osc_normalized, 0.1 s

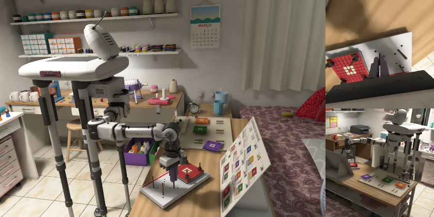R 671 -379 75, 0 0 -100, -52 -86 0, 5. Base. Camera 923 -1232 723, -30 89 -34, 95 30 -5

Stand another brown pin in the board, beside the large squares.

[-0.002, -0.002, -0.003, 0.000, 0.000, 0.000, 1.00, 0.000, 0.000, 0.000]
